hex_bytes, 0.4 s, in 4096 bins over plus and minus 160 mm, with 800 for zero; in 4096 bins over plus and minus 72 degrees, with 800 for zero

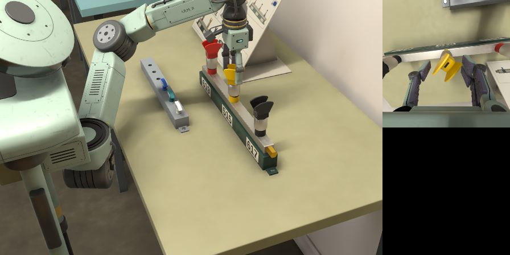R 89 749 1234, 0 100 0, -23 0 97, 69. Base. Camera 921, -3 61 79, 100 5 0

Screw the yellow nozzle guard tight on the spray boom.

8057FD8078008042F56CF800800800
